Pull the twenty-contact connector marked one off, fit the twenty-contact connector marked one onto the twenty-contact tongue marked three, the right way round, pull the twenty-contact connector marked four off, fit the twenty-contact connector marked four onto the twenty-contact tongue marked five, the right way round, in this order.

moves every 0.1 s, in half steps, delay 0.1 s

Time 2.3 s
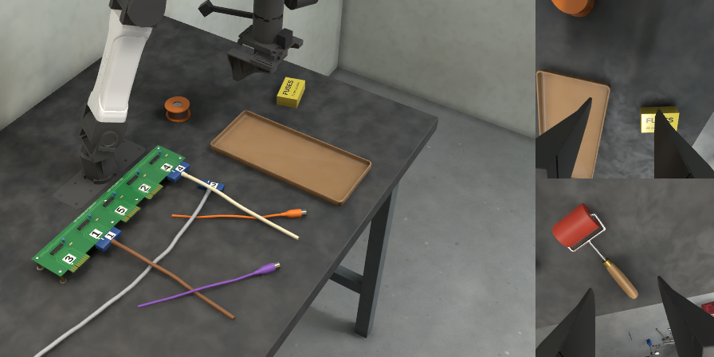C544 R405717329499600502555499583075 L488720551499600501554500584075

hold
L498498492502498499500
L492494479506494500497
L479492454511492501500
L463492423514492505500
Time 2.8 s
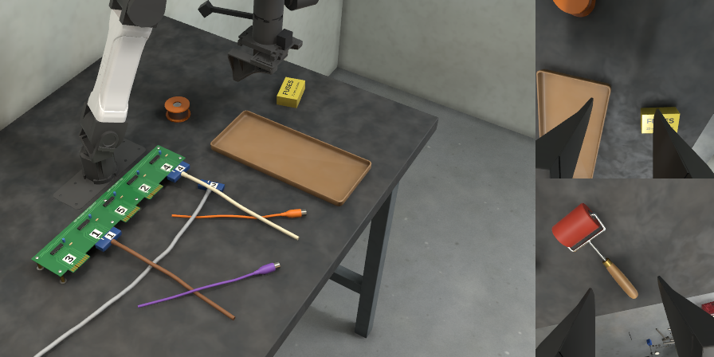C544 R405717329499600502555499583075 L488720550499600501553500585072

L448486398514492507500
L436486383515490509497
L425490375514488513500
L419494373514486515500
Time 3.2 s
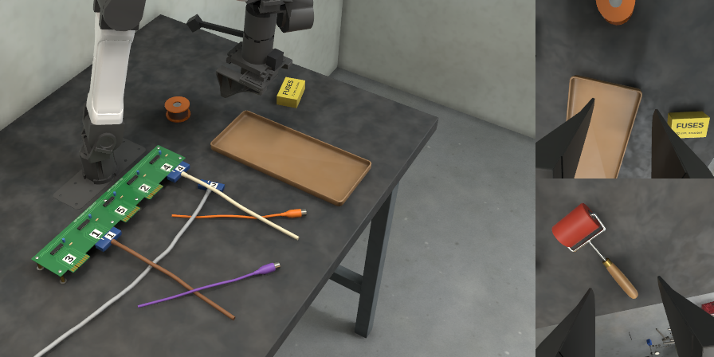C544 R405717329499600502555499583075 L481720534494600505553499585069

L416498369513486517500
L414498370513486517497
L413498368513484517500
L412500364510484516500
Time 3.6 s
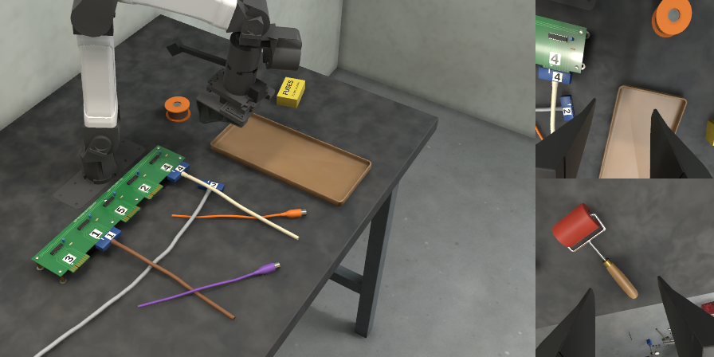C544 R405717329499600502555499583075 L471721514486599509554500584066

L412504364509482518500
L411508366510482522500
L415508365510482522500
L422504361511484520497
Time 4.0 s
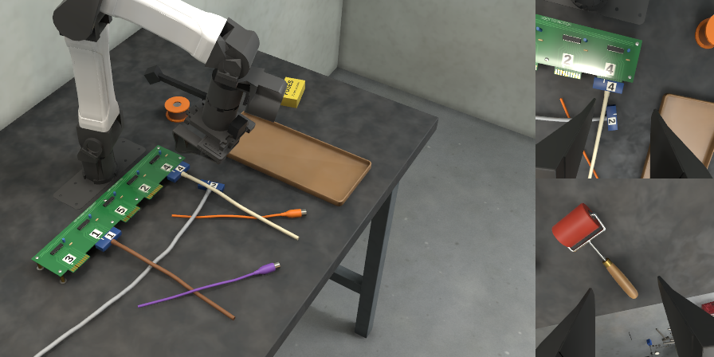C544 R405717329499600502555499583075 L460722494478597513554500584066

L423504359511484520500
L421504359511484520500
L423502359511486518500
L423502359511486518500
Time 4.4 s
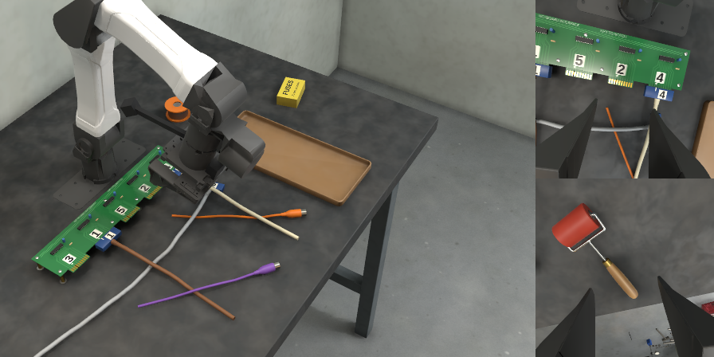C544 R405717329499600502555499583075 L450723474471594518554501584063

L425504367513488519500
L430504376513490517500
L441504396510494516500
L457502423509496512500
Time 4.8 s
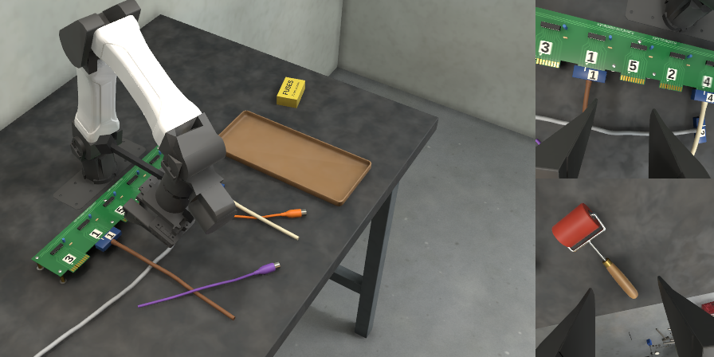C544 R405717329499600502555499583075 L440725455465591523555500584063

L472498449506498509500
L483496474
hold
hold
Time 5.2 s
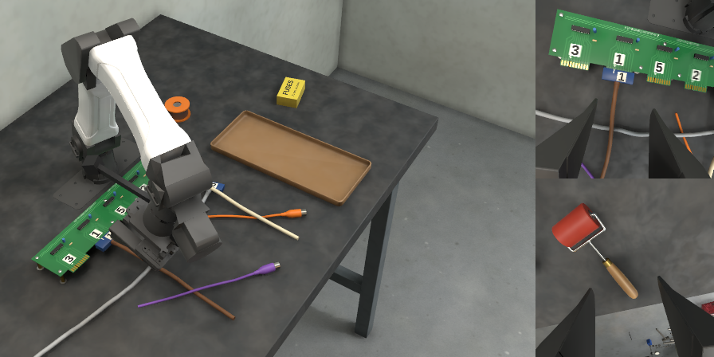C544 R405717329499600502555499583075 L437725447463590524555501583063

L493500496
L487520491499496504500
L478542487493496506500
L464564491492496510500
L453580496493496512500
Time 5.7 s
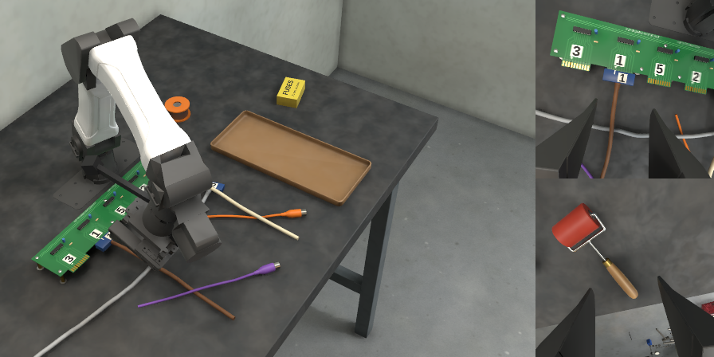C544 R405717329499600502555499583075 L436726447462589524555501584063

L452580500
L458574505496498507500
L465556507495498503500
L472534505
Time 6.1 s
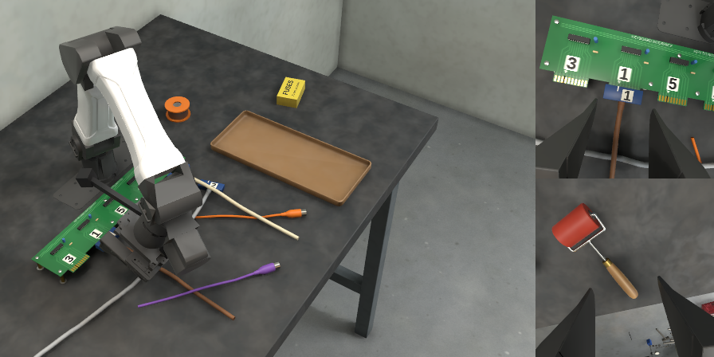C544 R405717329499600502555499583075 L429736449457587524554504584063

L482518501494498500500
L488508495
hold
hold
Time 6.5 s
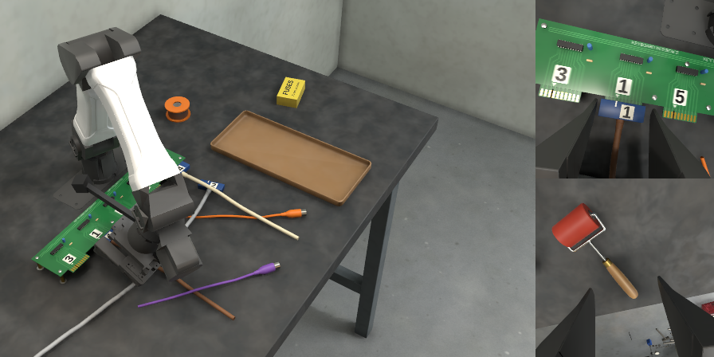C544 R405717329499600502555499583075 L426740451456586525554504584063

L496498493493498498460
L496498493493500498460
L495496495494500500460
L497496497496500499490
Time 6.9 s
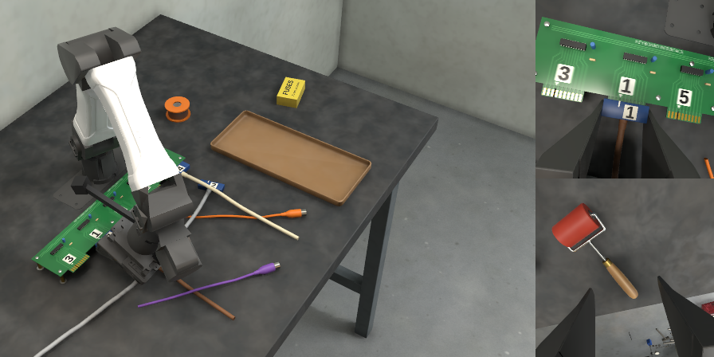C544 R405717329499600502555499583075 L426740451456587523554505584048

L504498491495498495490
L538510463483486484490
L571522433472474472500
L578524426469472469500
L576524426469478469500
L577526438468510467500
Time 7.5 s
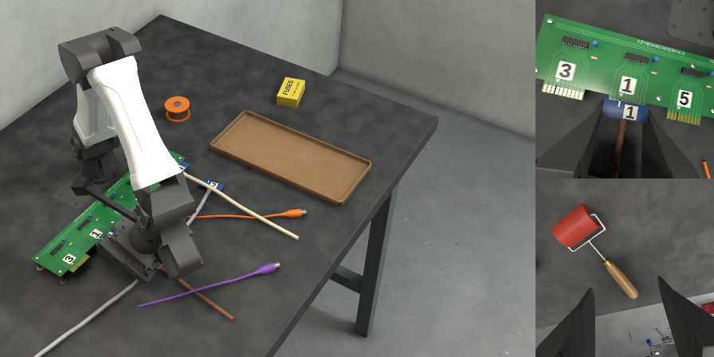C544 R405717329499600502555499583075 L427741450456587521549504587047

L581530447470538465500
L582530449470544465500
L579528448470536466500
L565518450477498475500
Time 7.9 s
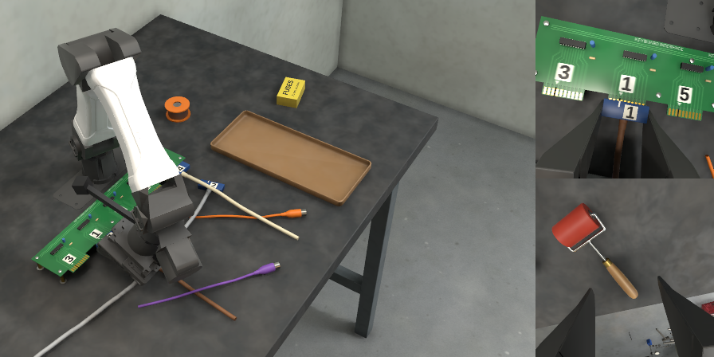C544 R405717329499600502555499583075 L428741450458588523557505582047

L550508447481466484500
L546504446484460486500
L544504449484466486500
L538504465484498486500
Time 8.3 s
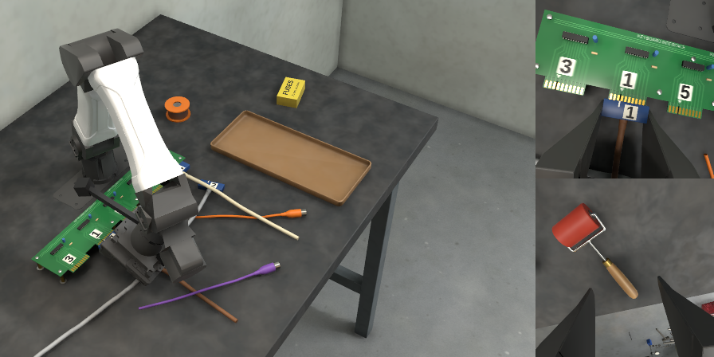C544 R405717329499600502555499583075 L429741449456588520549504587047

L521502492491530490500
L511498510496538493500
L507496513499532496500
L508494506505514503500
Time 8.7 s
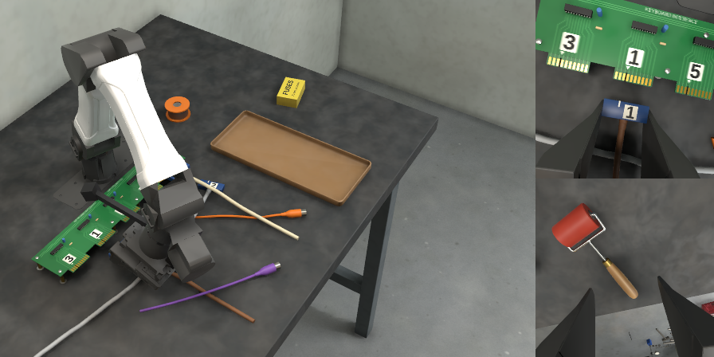C544 R405717329499600502555499583075 L432742446462591518555507583047

L510492499510498508500
L506488498513492509500
L496488501515492510500
L491486506513494511500
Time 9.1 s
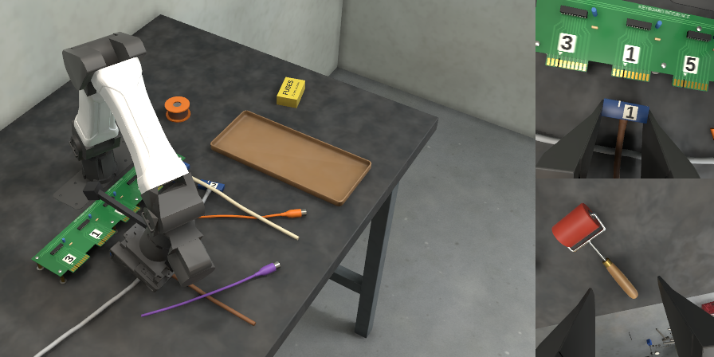C544 R405717329499600502555499583075 L434741446461590520557506582047

hold
hold
hold
hold
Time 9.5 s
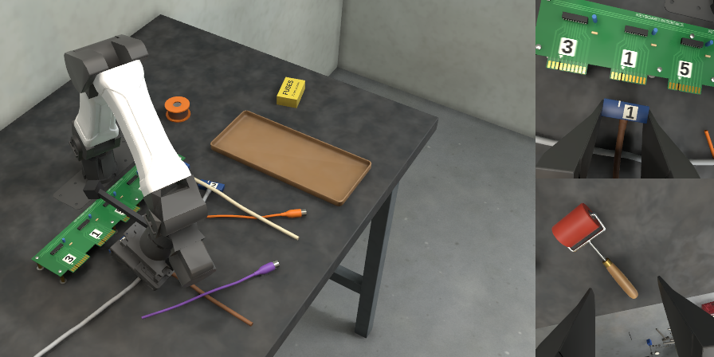C544 R405717329499600502555499583075 L433740447459588523556504583047

hold
hold
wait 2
L486480487503492505500
L474464474504490507500
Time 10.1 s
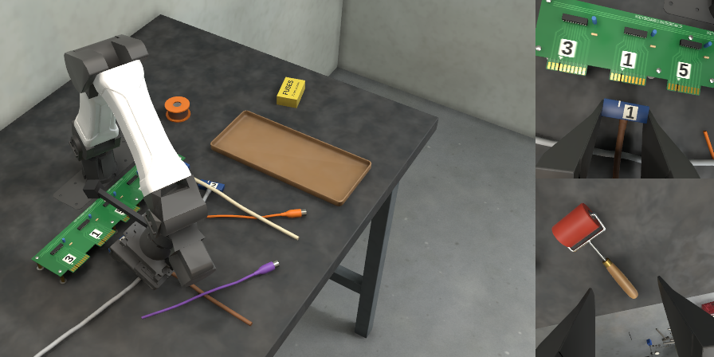C544 R405717329499600502555499583075 L433739447459588523556504583047

L458460443504488507500
L444470415502490508500
L437498405498494507500
L440528415497496505500
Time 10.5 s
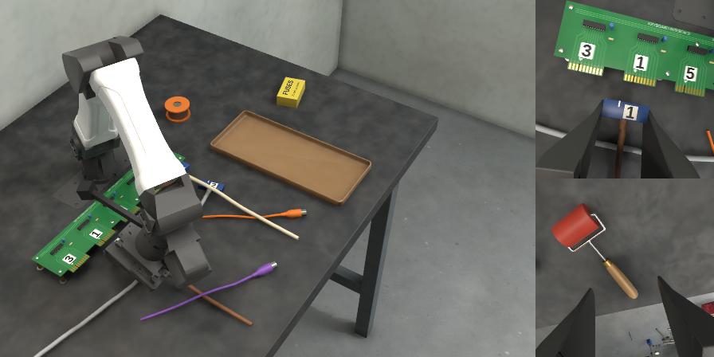C544 R405717329499600502555499583075 L430735441458588522554505584047

L448536452499496504500
L458530482
L472518497499496502500
L479510508
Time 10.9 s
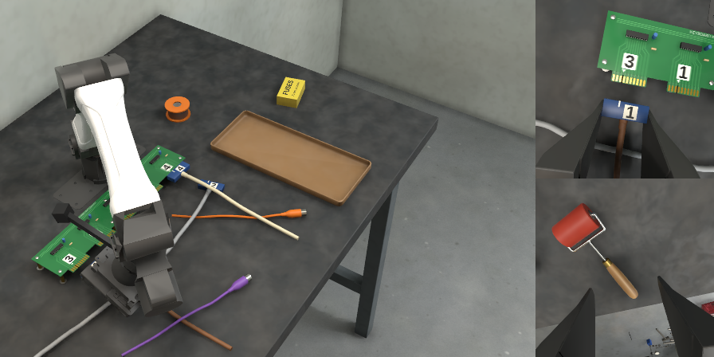C544 R405717329499600502555499583075 L422738432457588521555506584047

hold
hold
hold
hold
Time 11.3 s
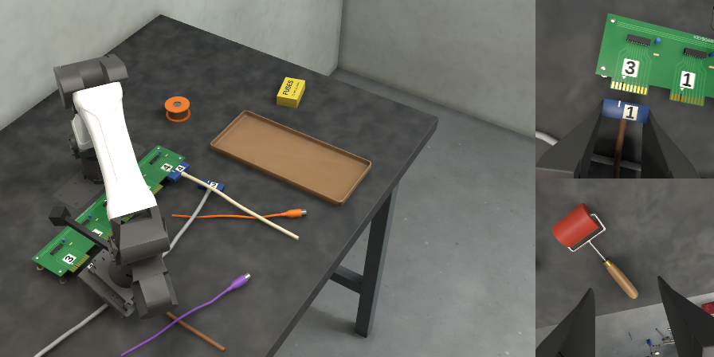C544 R405717329499600502555499583075 L421740434457587522554505584047

hold
L493492498496488501500
L491490498497480503500
L484488502
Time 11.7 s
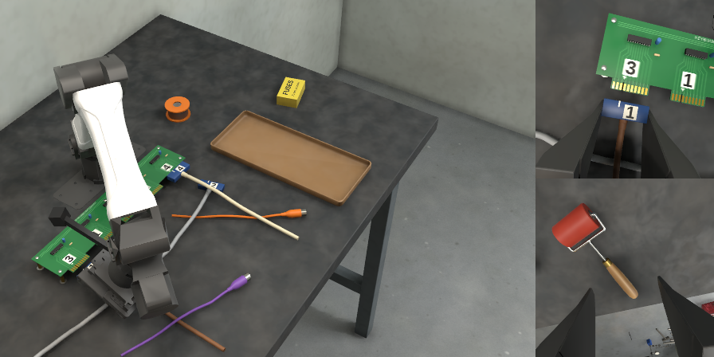C544 R405717329499600502555499583075 L421740434456587522553505585047

L477486506497486503500
L470484512500492506500
L468484519506496509500
L470492520511498510500
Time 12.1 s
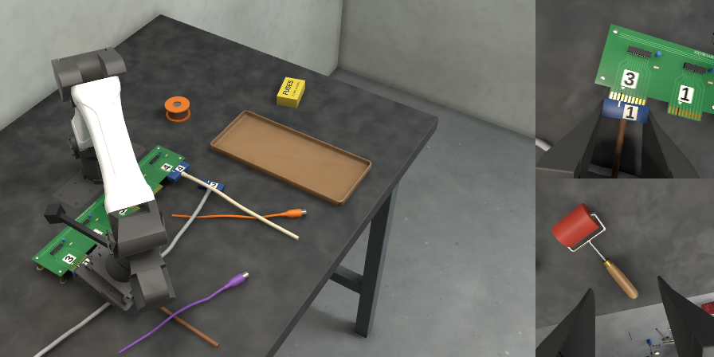C544 R405717329499600502555499583075 L418740436454587520548505587047

L473498522513500511500
L476496519511506510500
L477492516511514510500
L476488517511520510500
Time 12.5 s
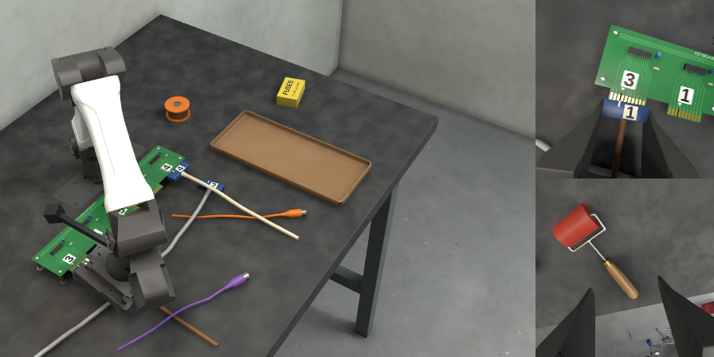C544 R405717329499600502555499583075 L418740436454586521548505587047

L472484520513522511500
L472480526514512513500
L471476531514500513500
L471476532516494514500
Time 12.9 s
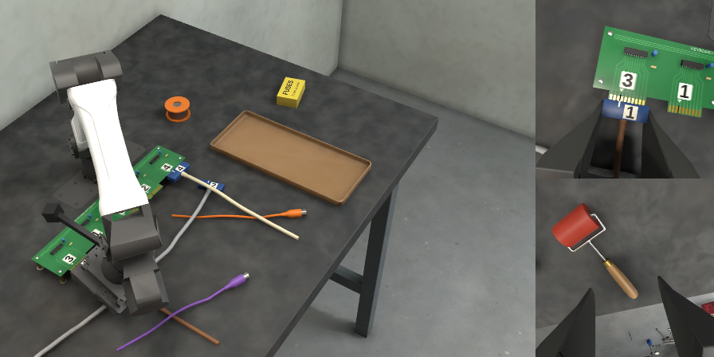C544 R405717329499600502555499583075 L418740436456587524555505583047

hold
L469476531
hold
L464472536519494516500
L435448559536482528500
L406426581556470541500
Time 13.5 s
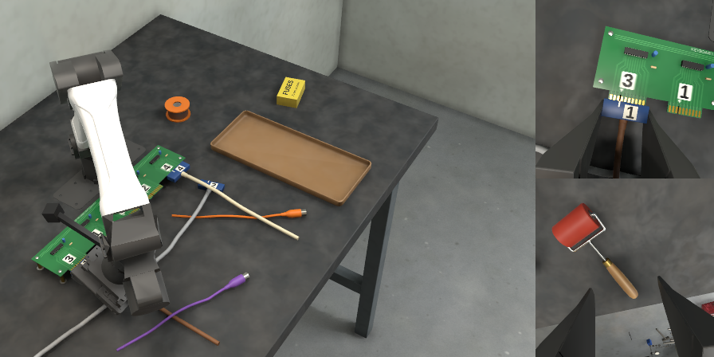C544 R405717329499600502555499583075 L418740436456587524554505584047

L398422585561470544500
L401422586559478544500
L407426593553508544500
L412428598544534542500
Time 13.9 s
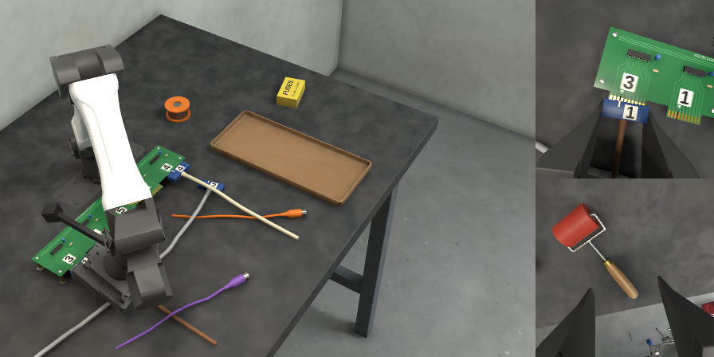C544 R405717329499600502555499583075 L417740437454586521548504587047

L415428599542540543500
L415430601549532543500
L411426594557500543500
L409422584564470545500
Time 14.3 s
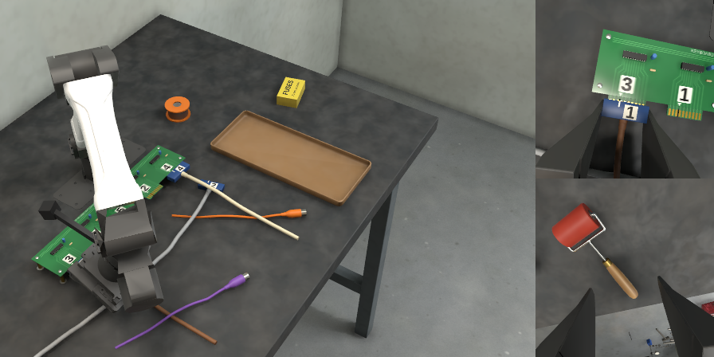C544 R405717329499600502555499583075 L416740437458588523558506582047

L406420583566464545500
L408420582564468545500
L413424587555490543500
L416426595551510542500
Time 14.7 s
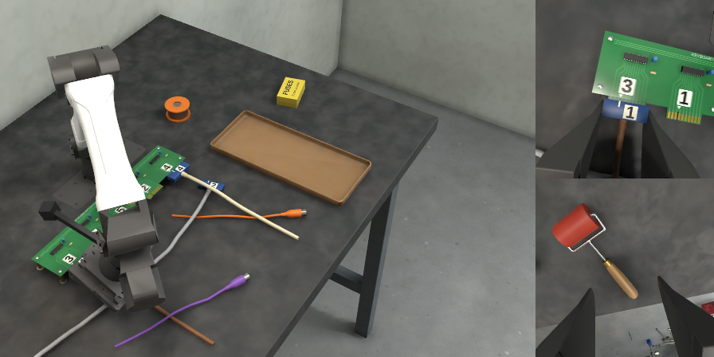C544 R405717329499600502555499583075 L416740437455586523553505585047

L418426596549512543500
L417428594
L424434586547504537500
L432444572542498532500
L457466549528498521500
L485486523513498511500
L508500500502498499500
L526508481492498492500
L529510478489498490500
L525508479490500492500
L513504488495500497500
L503500497501502502500
L499500498
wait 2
L502500499501502502516
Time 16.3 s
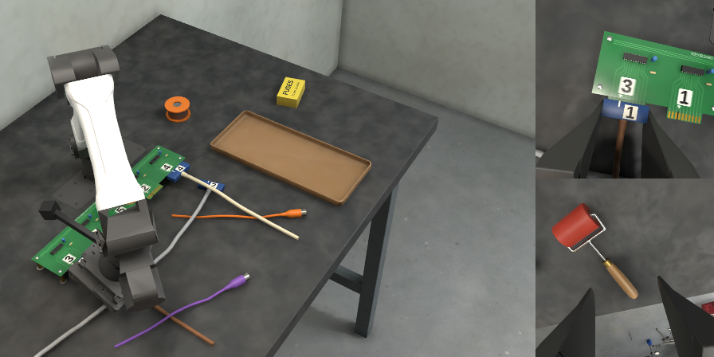C544 R405717329499600502555499583075 L417740437456587522554506584047

hold
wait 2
L507492502502502501500
L518480506506502500500
L533460501508502500500
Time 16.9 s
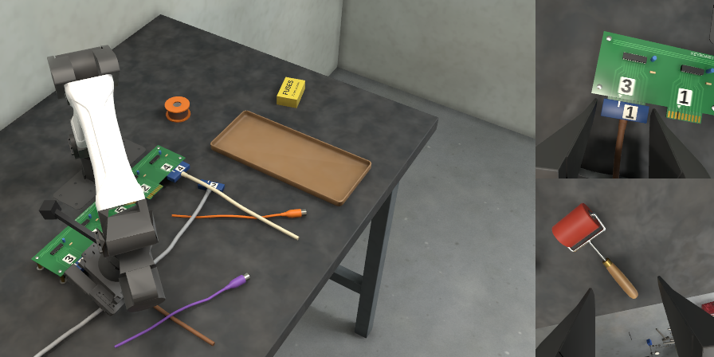C544 R405717329499600502555499583075 L417740437456587522554506584063

L551442491508500498500
L560440484507494494497
L557452487506488492500
L546468494508484490500
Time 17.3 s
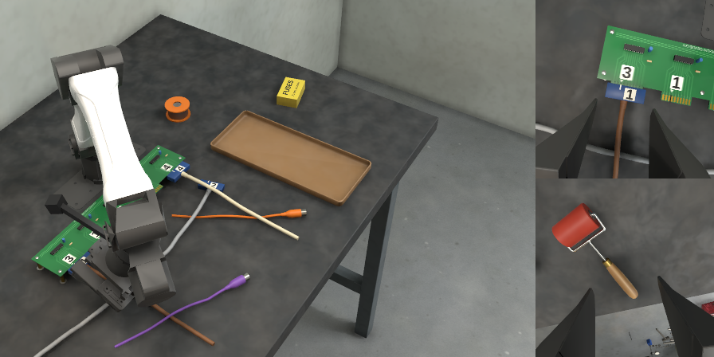C544 R405717329499600502555499583075 L423733434457588520553506584060

L541482497508480490500
L540490496505476486500
L546496494502474485500
L550500495500472484500
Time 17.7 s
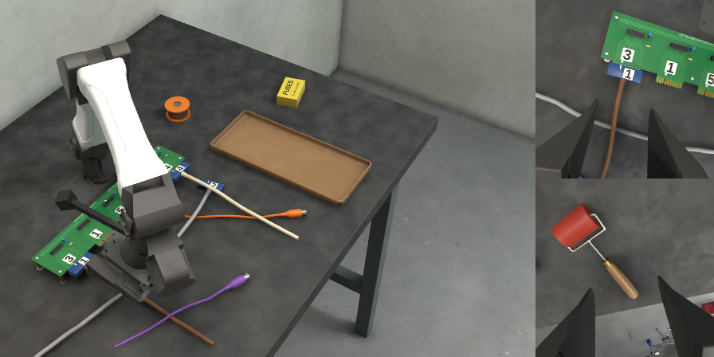C544 R405717329499600502555499583075 L429730432460590518547504588060

L556504491497470482500
L567504486494466479496
L582502482493460473500
L596500481492452469500
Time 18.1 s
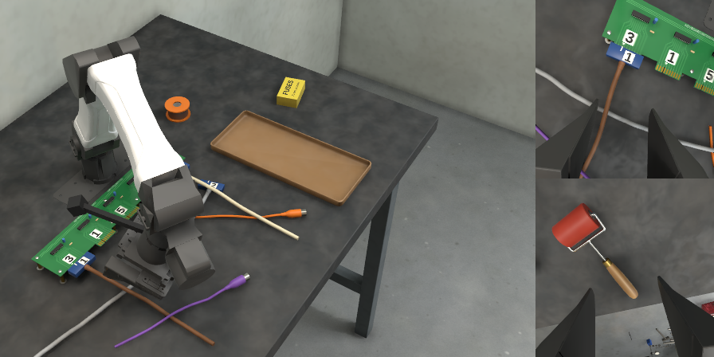C544 R405717329499600502555499583075 L435731432462591514535500594056

L607498482493448467500
L611494483493444467495
L611494483493444467500
L612494485493444467500
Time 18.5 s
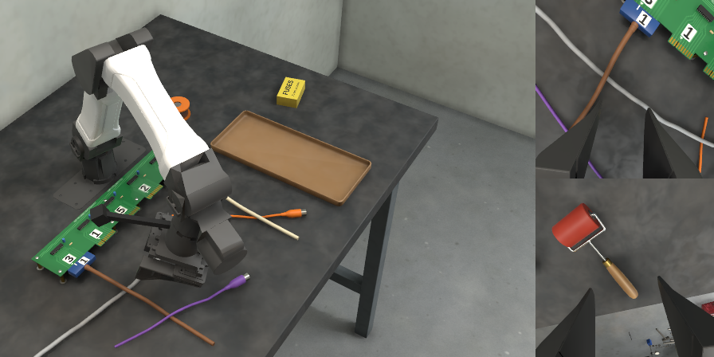C544 R405717329499600502555499583075 L447732432469595507513497599051

L612496487495444466500
L614500486498444468495
L615508488498442468500
L615512488500442469500
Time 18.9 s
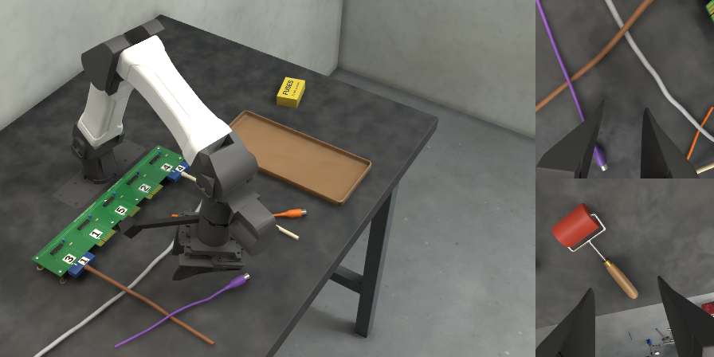C544 R405717329499600502555499583075 L460734432479598501488497599046

L611516491501442471500
L608514492501444473496
L604512493500448475500
L590512495501456479500
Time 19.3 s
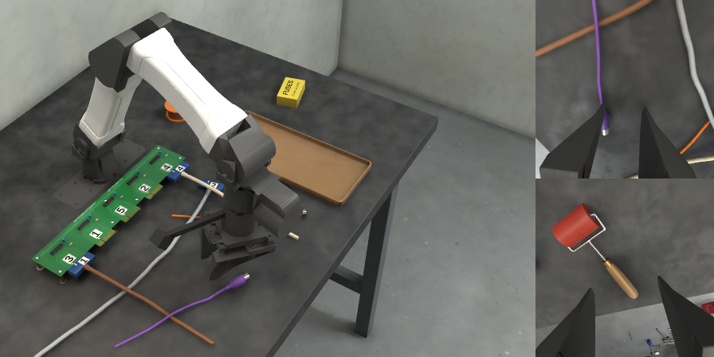C544 R405717329499600502555499583075 L474734432491600496463500593042

L570512498500466485500
L549510499501478489500
hold
hold
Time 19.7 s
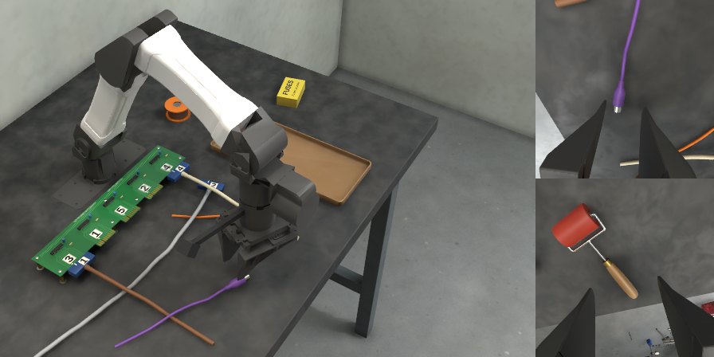C544 R405717329499600502555499583075 L484735432500600495448504585042

hold
hold
L509522494501498498497
L501536489502498499493
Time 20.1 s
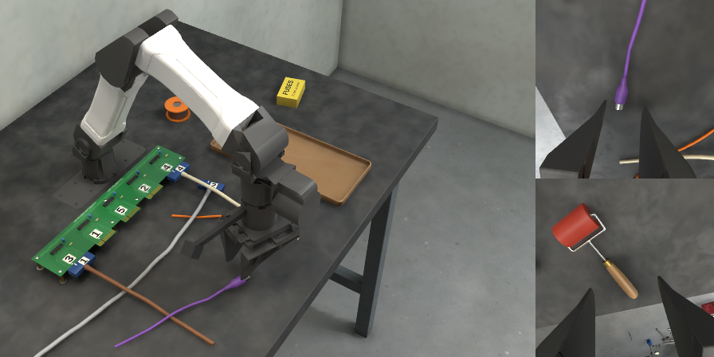C544 R405717329499600502555499583075 L484735432501600496446504584042

L499552488
L496566491504498501496
L491568498505500505500
L490558501
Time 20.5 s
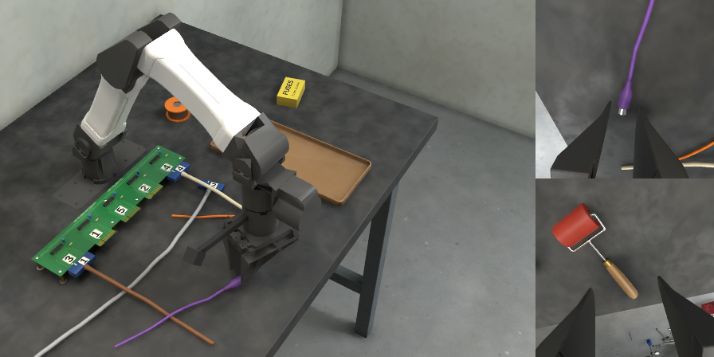C544 R405717329499600502555499583075 L484739430501600495446505584031

L494542502505500503500
hold
hold
L498520501502500501478
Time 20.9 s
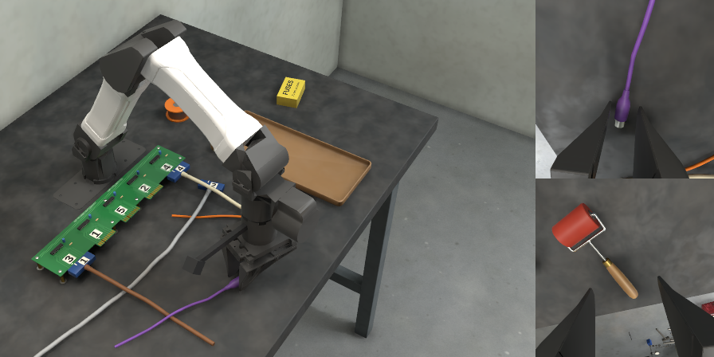C544 R405717329499600502555499583075 L484743431500600496446503584031

hold
L496520501
hold
hold
L494520502505500503495
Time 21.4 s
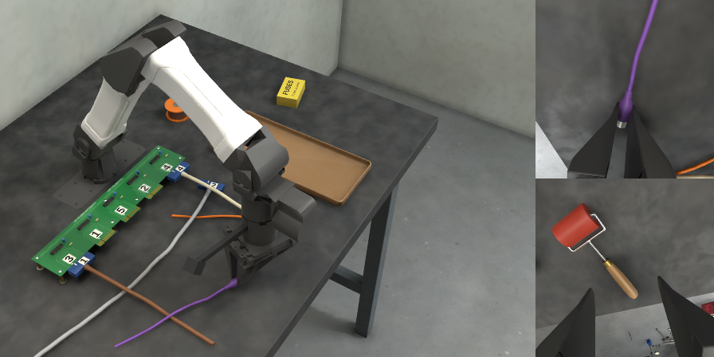C544 R405717329499600502555499583075 L484743430501600496446504584014

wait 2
L510508516505508503500
L526496528504516501500
L541492537504522501500
L554490539504526501500
L560496540504526499500
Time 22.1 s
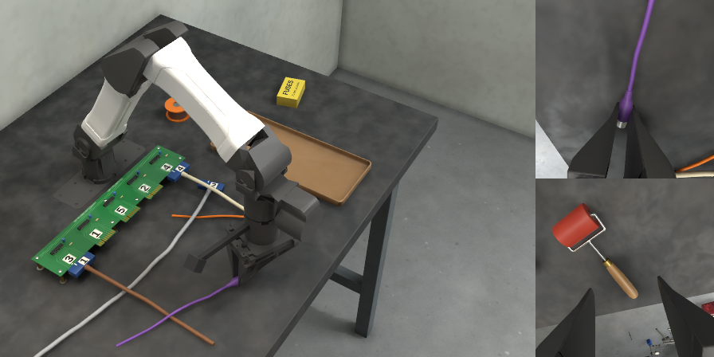C544 R405717329499600502555499583075 L486743432500600496449503586014

L557508537504526501500
L546518533
L536522528505516503500
L524520521
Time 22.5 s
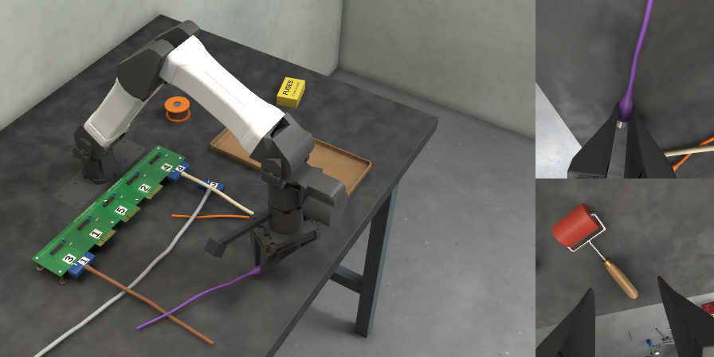C544 R405717329499600502555499583075 L495741436502600495457505590014

L514514515
hold
hold
L502514508
